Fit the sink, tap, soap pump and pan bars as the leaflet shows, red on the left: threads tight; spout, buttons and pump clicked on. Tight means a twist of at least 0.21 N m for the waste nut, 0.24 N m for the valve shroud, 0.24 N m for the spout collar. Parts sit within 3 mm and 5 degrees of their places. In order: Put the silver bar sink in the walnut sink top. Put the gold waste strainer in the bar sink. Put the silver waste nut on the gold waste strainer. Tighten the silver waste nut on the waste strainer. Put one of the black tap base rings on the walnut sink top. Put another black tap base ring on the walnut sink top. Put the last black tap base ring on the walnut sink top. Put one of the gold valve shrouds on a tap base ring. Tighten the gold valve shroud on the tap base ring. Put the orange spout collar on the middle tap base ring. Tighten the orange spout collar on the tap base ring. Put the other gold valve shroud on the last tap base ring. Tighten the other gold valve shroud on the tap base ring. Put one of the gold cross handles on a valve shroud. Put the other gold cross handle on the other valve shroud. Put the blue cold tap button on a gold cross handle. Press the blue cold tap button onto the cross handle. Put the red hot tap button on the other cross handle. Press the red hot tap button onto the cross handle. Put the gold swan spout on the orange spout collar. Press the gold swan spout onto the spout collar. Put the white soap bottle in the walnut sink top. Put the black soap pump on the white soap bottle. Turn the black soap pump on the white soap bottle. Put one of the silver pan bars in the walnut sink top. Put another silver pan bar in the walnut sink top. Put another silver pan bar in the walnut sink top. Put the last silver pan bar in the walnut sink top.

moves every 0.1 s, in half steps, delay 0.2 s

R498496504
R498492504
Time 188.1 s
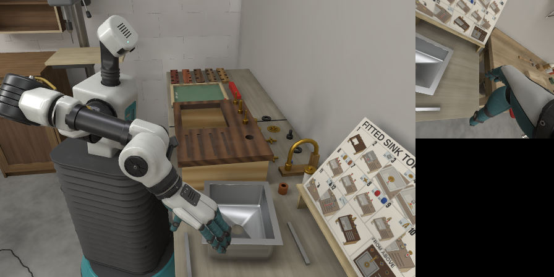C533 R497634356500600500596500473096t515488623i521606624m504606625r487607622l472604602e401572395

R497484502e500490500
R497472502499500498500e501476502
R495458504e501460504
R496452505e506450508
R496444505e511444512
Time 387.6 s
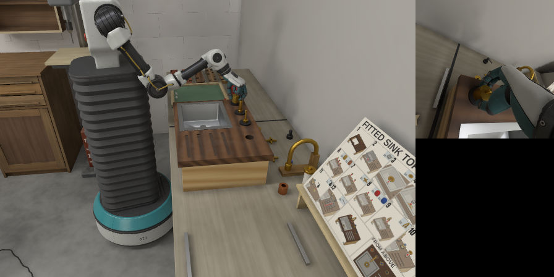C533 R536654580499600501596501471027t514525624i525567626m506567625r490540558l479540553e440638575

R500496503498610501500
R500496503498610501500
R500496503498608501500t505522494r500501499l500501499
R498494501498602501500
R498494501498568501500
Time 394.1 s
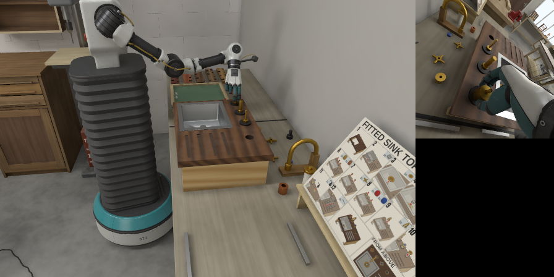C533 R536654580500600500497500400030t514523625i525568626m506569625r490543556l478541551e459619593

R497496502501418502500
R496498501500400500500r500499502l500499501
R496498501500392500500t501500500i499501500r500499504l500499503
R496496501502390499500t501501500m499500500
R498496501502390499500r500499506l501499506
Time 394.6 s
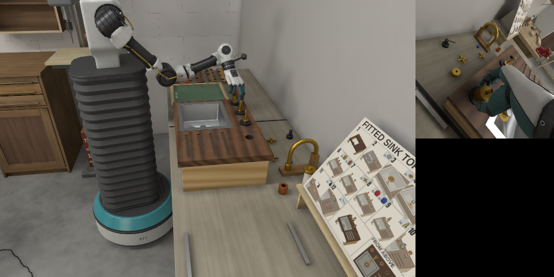C533 R536655580499600500554501416037t514520625i525572626m507572625r490542557l478541552e449629590

R498496501502390499500l501499504
R498496501500392500500r500499505l500500503
R498496501500390500500r500500502l500500502
R497498502503390500500r500500502
R497496502503390500500
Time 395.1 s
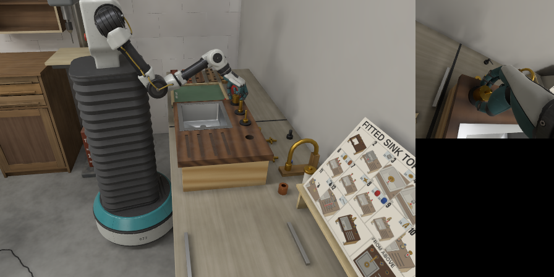C533 R536654580499600499600501493036t515521625i524573626m506572625r490540565l478540558e440638575

R498496501503390500500
R498496501501390502500
R497498500501390502500
R498496501503390500500
R498494501504392502500
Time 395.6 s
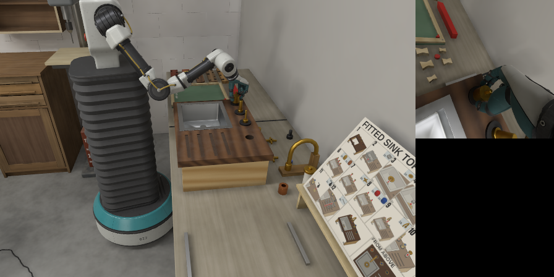C533 R536655580499600499572501569036t515521625i524573626m506572625r490541566l478539559e447632554

R498494501504412502500
R497494502501452502500
R496496501500484500500
hold
hold
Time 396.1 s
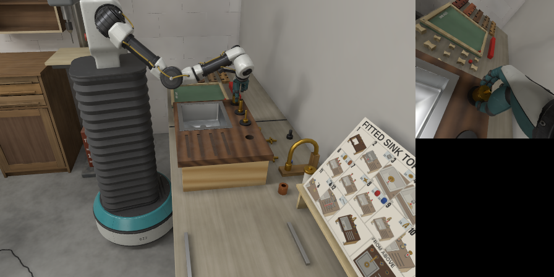C533 R537655581499600500503500600036t515521625i524573626m506572625r490541566l478539559e461619556

hold
hold
hold
R498496501
hold
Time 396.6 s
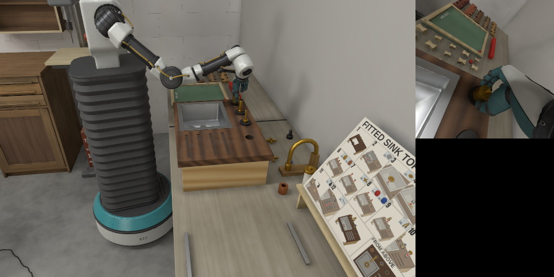C533 R536654580499600500503500600036t515521625i524573626m506572625r490541566l478539559e462619556

hold
R497496500500502500500t500506500i500493500m500495500
R497496500500506500500
R496498501499520498500t500506500i500493500m500495500
R497498502499540498500t500503499i499496499m500499500
R496498501498568501500t501510497i499493498m500497498r500500499l501500499
R497498500498592501500t503518495i498490497m500493497r500500497l501500497
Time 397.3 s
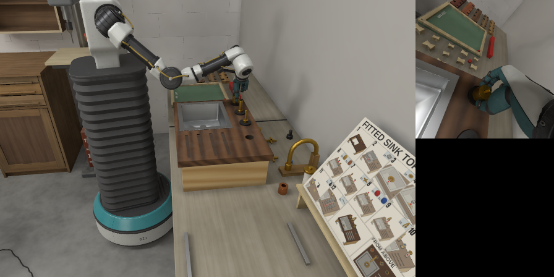C533 R537654580499600500509500600030t514524625i525569626m506568626r490541566l478539559e460620555

R496498501499606498500t504522494i498488497m500491497
R497496502499610498500m500491497r500500497
R497496502500610500500r500500497l500500498
R498496504500610500500t505520495l500500498
R498496504497610500500t505521494r500500497l501501498
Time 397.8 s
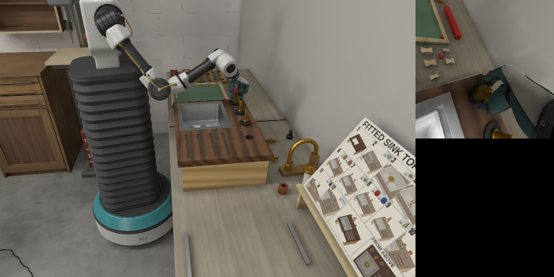C533 R536655580499600500574501567028t513525624i524568626m506568625r490541563l479539556e446633553

R498496504497608500500r500500497l501501498
R498496504497610500500
R498496504498610501500r500501497l500500498
R501496504497610502500
R501496504497610502500
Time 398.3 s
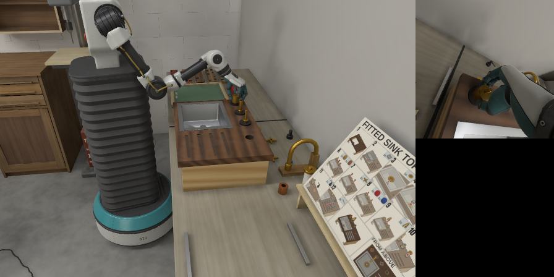C533 R536655580499600501598501481028t514525624i524568626m506567625r490540559l479541553e440638575

R501496504497610500500t505521494r499501499l500501499
R500496503497610500500
R500496503498610501500
R501496502498604501500
R501494502498568501500
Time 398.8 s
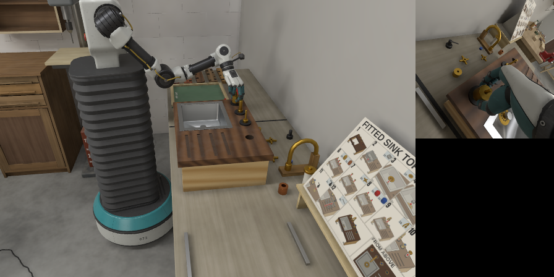C533 R536655580500600500544500410028t513525624i524568626m506567625r490542556l479541551e449629590

R501494502500530503500
Rt508521494r500501499
hold
hold
R498496501500500500500
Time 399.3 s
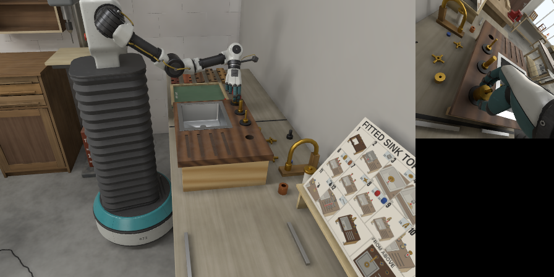C533 R536655580499600500496500400028t513525624i524568626m506567625r490542556l478541551e459618593

hold
hold
hold
R501496502500498500500t504513497i499493498m500495498
R501496502501492502500t501502500i500499500m500499500
R501496502501478502500t500498500i500502500m500502500
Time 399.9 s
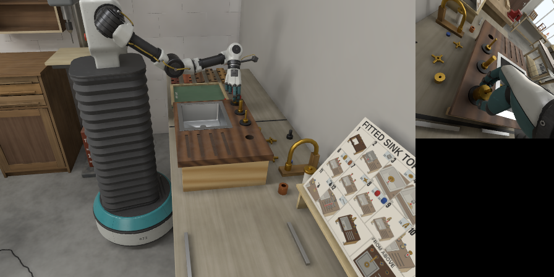C533 R536655580500600500495500400028t514525624i524568626m506567625r490543556l478541551e459619593

R501496502501460502500t500496500i500504500m500504500
R500496503501432502500m500504500
R497498502501408502500
R496496501500394500500i500502500r500499502l500499502
R494496499500390500500t501501500r500499504l500499503
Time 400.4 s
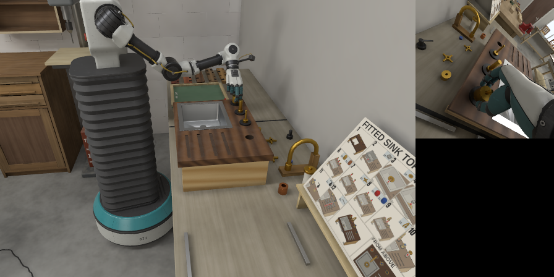C533 R537655580499600501521501402036t514521624i524572626m506571625r490543556l478541551e454624592

R497496500502390499500i500500499
R498496501502390499500r500499506l501499505
R498496501502392499500
R497496502500392500500r500499505l500499504
R497496502500392500500r500500502l500500502
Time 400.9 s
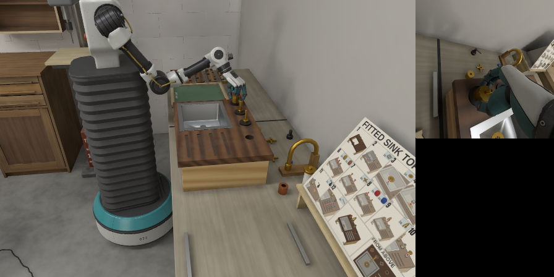C533 R536655580499600500591501458036t515521624i524573625m506572625r490541561l478540555e441637580

R498496501502390499500r500500501l500500501
R498498501503390500500r500500501
R497496500504390502500
R498496501502392503500
R498496501501390502500l501500501
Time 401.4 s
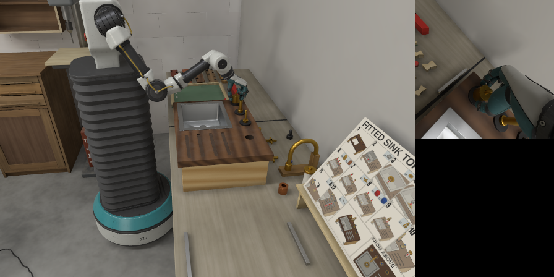C533 R536655580500600499588501547036t515521624i524573625m506572625r490540565l478539559e443636558

R498496501503390500500
R497494500503398500500
R497494502503432500500
R495494504503470500500
hold
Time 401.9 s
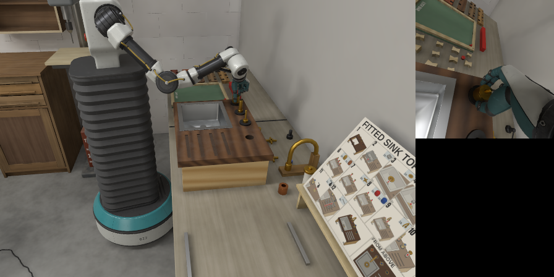C533 R537655580499600499517501599036t515521624i524573625m506572625r490540566l479539559e459622554

hold
hold
hold
R500498503497502500500t500505500i500495500m500495500
R500498503497506500500i500490500
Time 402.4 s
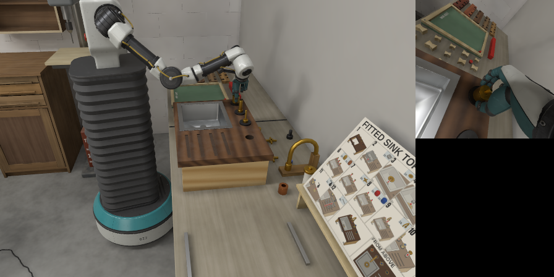C533 R536655580499600501503499600036t515521624i524573625m506572625r490540566l479539560e461619555

R498496501500520500500t500505500m500495500
R497496500500540500500t500500499i499501500m500495500
R496498498499568498500t500502500i499500500m500499500
R497498500497592500500t502510498i498494498m500496498r500500499l500500499
R496498501500606500500t502517496i499489497m500493496r500500497l500500497
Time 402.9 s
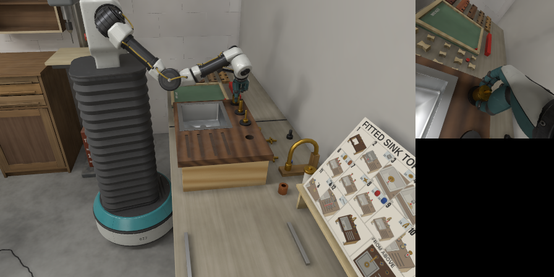C533 R537655580499600500512500599030t514522625i525568626m506568626r490540566l479539560e459622554

R497496502500610500500t503522494i498486496m500489495
R497496502499608498500i498487497m500490496r500500497l501500497
R498496504497608500500r500500497
R498494504497610500500l501501498
R498496504497610500500r500500497l500500498
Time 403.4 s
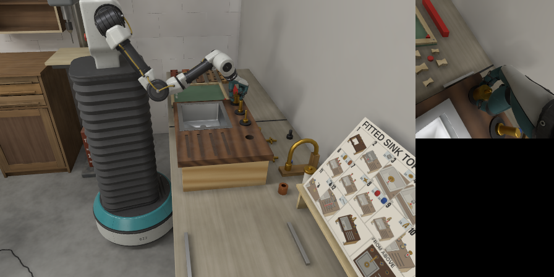C533 R536655580499600500585501552028t514524624i524567625m507567625r490540563l479539556e444635557

R498496504497610500500
R498496504497610500500m499490497r500501497l500500498
R500496503497610500500
R500496503498610501500
R500496503498608501500t505521494r499501498l500501499
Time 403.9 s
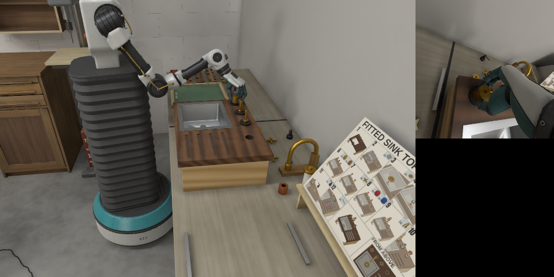C533 R536655580499600501593501463028t513524624i524567626m506567625r490540559l479540553e441637579

R500496503498610501500
R500494503498610501500
R500494503498604501500t506522494r500502499l500501499
R500494503498570501500
R500494503498530501500
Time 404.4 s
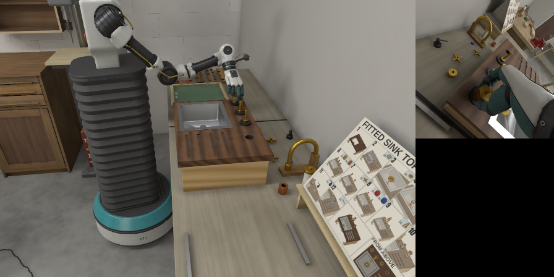C533 R536655580500600501526501404028t513524624i524567625m506567625r490542556l478541552e453626591

hold
hold
R498496501500500500500
Rt507521494
hold
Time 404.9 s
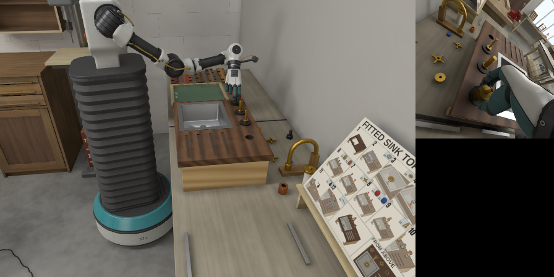C533 R536655580500600500496500400028t513524624i524567626m505567625r490543556l478542551e459619593

R498496501
Rt506518496i499490498m500492497
R500496503501498502500t502508499i499496499m500497499
R501496502501494502500t500499500i500501500m500501500
R501496502501480502500t500497500i500503500m500503500
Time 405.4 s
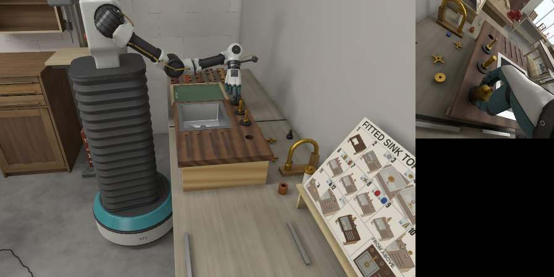C533 R536655580500600499495499400028t514524624i524567626m505567625r490543556l478542551e459619593

R500496503501464502500t500496500i500504500m500504500
R498496504501438502500
R497496502501412502500t500499500i500503500m500503500r500499501l500500501
R496496501500396500500t501501500r500498503l500498504
R494496499500392500500m501501500r500497504l500499503
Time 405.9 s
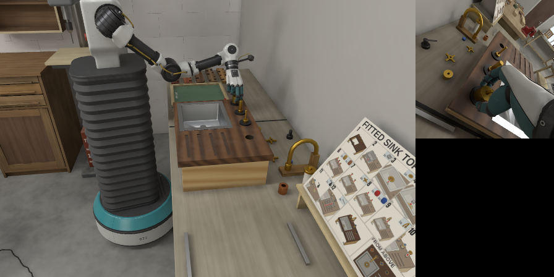C533 R537655580499600501526501404037t514519625i524572626m505571626r490543556l478542551e455624592

R496496501500392500500r500499506l501498505
R498496501500392500500r500499504l501500503
R498496501502390499500l500500503
R498496501502390499500i500499500r500500502l500500502
R497496502502392499500r500500502
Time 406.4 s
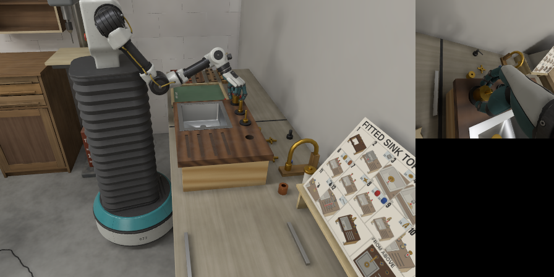C533 R537655580499600500593501462037t514521625i524573626m506573626r490540563l478540557e442636582

R497496502503390500500r500500502
R497498502501390502500t500501500r500500502l501500501
R498496501501390502500
R498496501503390500500
R497496500503392500500
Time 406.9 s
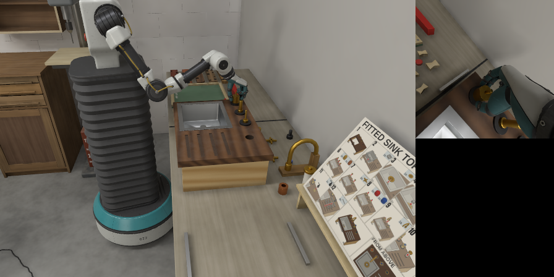C533 R536655580499600499590501544037t515521625i524572626m506573626r490540565l478540559e443636559

R497496500503392500500
R498496501501394502500
R498494501501424502500
R497494502501462502500
hold
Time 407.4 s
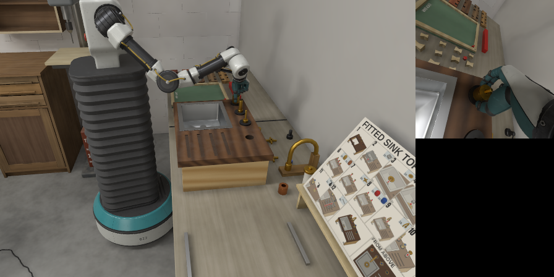C533 R537655580499600499512501599036t515521625i524572626m506573626r490540566l479540559e458623554

hold
hold
hold
R500496503500502500500t500504500i500494500m500496500
R500496503500506500500t500506500i500493500m500494500
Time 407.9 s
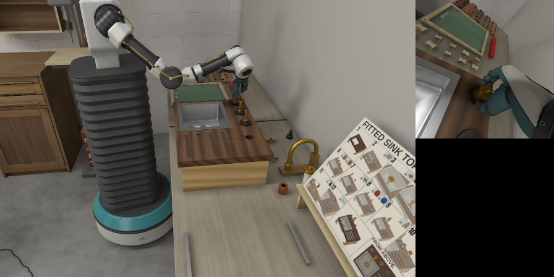C533 R536655580499600500503500600036t515521625i524572626m506573626r490540566l479540559e461619556

R497496502500520500500i500493500m500494500
R496498501499540498500t500500499i499499499m500494499
R496498501499568498500t501507499i499495499m500498499
R497498500499592498500t503515497i498491498m500495498r500500498l500500498
R497498500500606500500t503522495i498488497m500492497r500500497
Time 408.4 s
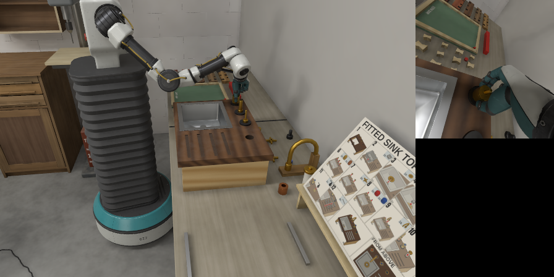C533 R536655580499600500522501598030t514522625i524568626m506567626r490540566l479540559e459622554

R497498502500608500500t503522494i498487496m499490496r500500497l501500497
R498496504500610500500r500500497
R498496504497610500500i498487496r500500497l501500498
R500496503497610500500t504521494r500500497l500500498
R498496501497610500500m500491497r500500497l500500498
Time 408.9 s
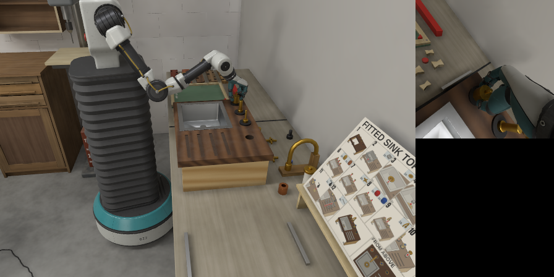C533 R536655580499600500585501552027t514525625i525567626m506567625r490540562l479540556e444635557

R498496501498608501500
R497496502498608501500m500492497r500501497l500501498
R500496503497610500500
R500496503497610500500
R500496503498610501500r499501499l500501499
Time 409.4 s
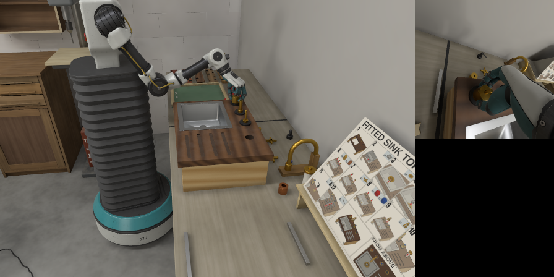C533 R536655580499600501593501463027t514524625i525567626m506567625r490540558l479540553e441637579

R500496503498610501500
R500496503498610501500
R500494503497602502500t506522494r500502499l500500499
R497494502498568501500
R498494501498532501500
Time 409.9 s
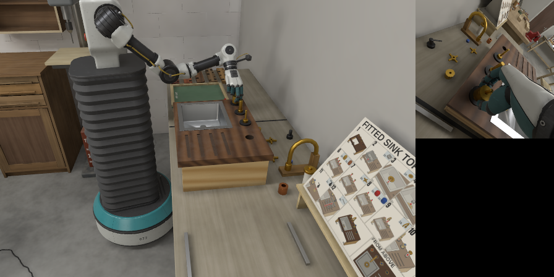C533 R536655580500600500518500402027t512524624i525566626m506567625r490542557l478542552e453626591

R498494501501508502500
hold
hold
R500494503500498500500t503511498i499494499m500495499
R500496503500492500500t499500500i500499500m500500501
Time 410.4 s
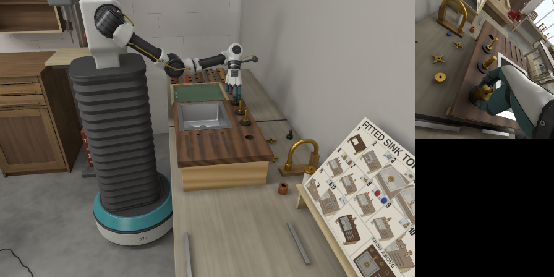C533 R536655580500600500496500400027t513524624i525567626m506567625r490543556l478541551e459619593

R500496503501478502500t500498500i500502500m500502500
R498496501501460502500t500496500i500504500m500504500
R497498502501432502500m500504499
R497498502501408502500t500497500
R496496501500394500500t501500500i500502500r500498504l500499503
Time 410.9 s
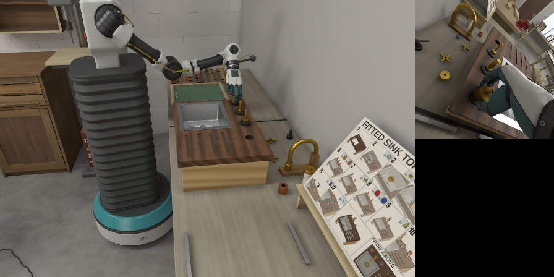C533 R537655580499600500509500400033t513522625i525569626m505570626r490543556l478541551e456621593

R496496501502392499500t502501500i499502499r500499503
R496496501500390500500i499501499m501500500r500498507l501498506
R498496501500390500500
R498496501502390499500r500500504l500500503
R498498501502390499500r500500502l500500502
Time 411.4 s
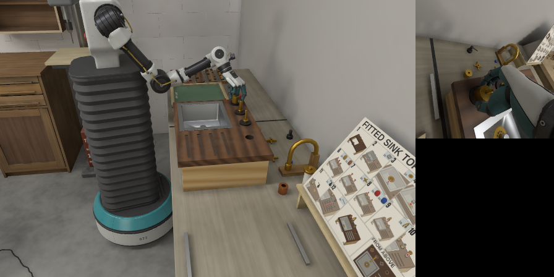C533 R536655580499600500586501449037t514521625i524573625m506573625r490541561l478539556e443635584

R498496501502390499500r500500502
R498496501501392502500
R496496501501392502500l501500501
R498496501503392500500
R497496500503390500500
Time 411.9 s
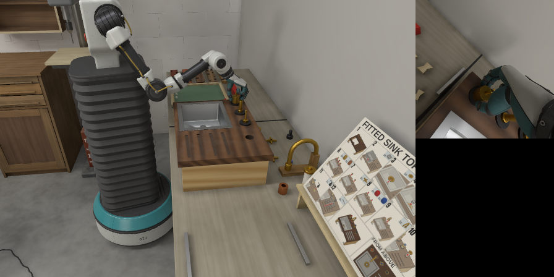C533 R537655580499600499595501530037t515521625i524572625m506573625r490541565l478539559e442637563

R498496501503390500500r500499501
R497496500501392502500
R498494501502398503500
R498494501503430500500
R497494502
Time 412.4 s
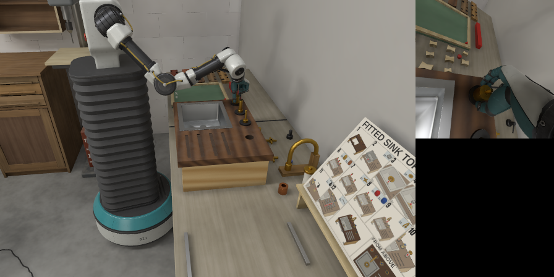C533 R536655580499600499525501597037t515521625i524572625m506573625r490540566l479539559e455626553

R494496499500494500500
hold
hold
hold
R500498503500504500500t500506500i500490500m500490500
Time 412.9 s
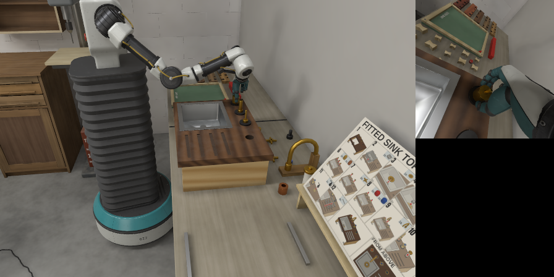C533 R536655580499600500503500600037t515521625i524572625m506573625r490540566l479539559e461619556

R497498502500508500500
R496498501499520498500t500506500i500495500m500495500
R497498500497538500500t501509498i499497499m500498499
R497498500498568501500t503524493i498490497m499491496r500500498l500500498
R497498500498594501500t506537486i497482494m499483492r500500497
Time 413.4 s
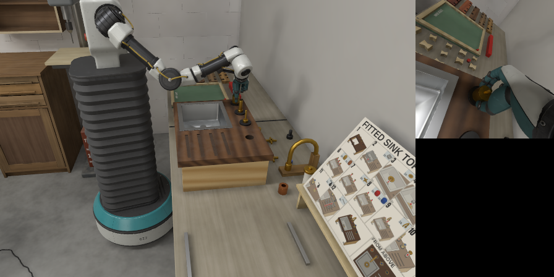C533 R537655581499600500512500599030t514522625i524568626m507567626r490540566l479539559e460621555

R496498501499606498500t506539483i497480493m499481491r500500497l501500497
R497496502499608498500t506539483i497478492m499480491r500500497
R498496504499608498500r500500497l501501498
R498496504499610498500t506538484r500500497l500500498
R498496504497610500500r500500497l500500498
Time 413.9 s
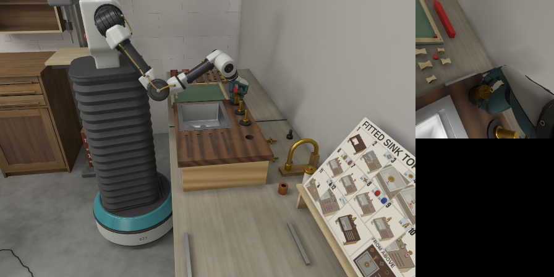C533 R536655580499600500574501567026t514526624i525568625m506567625r490540563l479539556e446633554

R498496504498610501500
R500496503498610501500t506539483r500501497l500501498
R500496503497610500500
R500496503497608500500
R500496503497610500500r500501499l500501499
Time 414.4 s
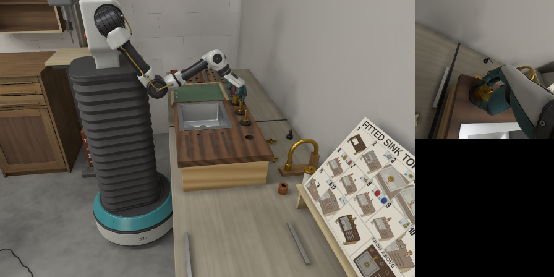C533 R536655580499600501596501472026t514525624i525567625m505566625r490540558l479540553e440638575

R501496504498610501500
R501496504498610501500
R500496503498610501500t508539483r499501499l500501499
R500494503497604502500
R500494503497568502500
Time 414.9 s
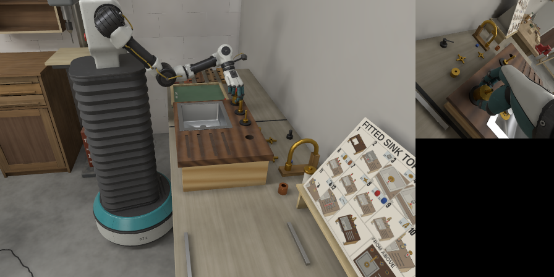C533 R536655580500600501535501406026t513525624i525567625m505566625r490541557l478541552e449629590

R500494503498530501500
R498494501
hold
hold
Rt504521494i497489497m500490496r500501500
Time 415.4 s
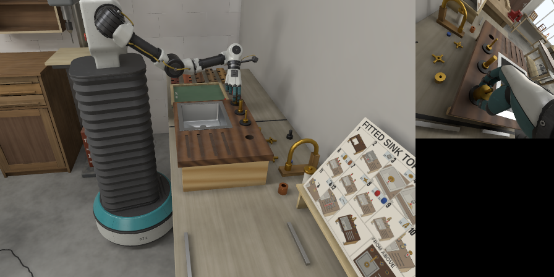C533 R536655580500600500496500400026t514526624i525567625m505566625r490542556l478542551e459619593

R501496502501494502500t499500500i500499500m500499500r500500499
R501496502501478502500t500498500i500502500m500502500r500499500
R500496503501460502500t500497500i501504500m500504500r500499500
R497496502501428502500t501495500i500507500m500506500r500499502l500499501
R497498502501400502500t502497500i499503500m501505500r500499503l501497503
R496498501500384500500t501499500m501502500r500499507l501497504
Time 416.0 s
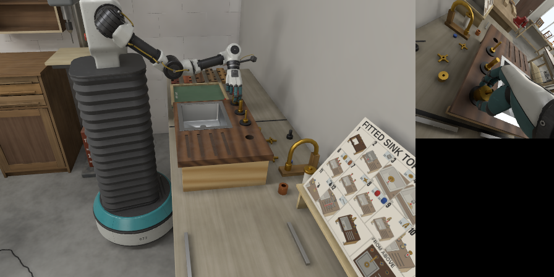C533 R537655580499600500505500400031t513522625i525568625m505569626r490541556l478542551e456621592

R496496501502382499500t501501500l501499505
R496494501502382499500m501499500l500500504
R498496501502382499500t500501500r500500502l501499503
R498496501500380500500r500500502l500500502
R498496501502380499500r500500502l500500502
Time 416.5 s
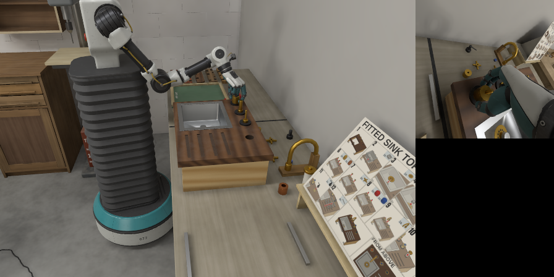C533 R536655580498600501585502447037t515520625i524572625m506573626r490540563l479539557e442636583

R498496501502380499500
R497496502503380500500
R497496502503380500500
R498496501503388500500
R498494501503426500500
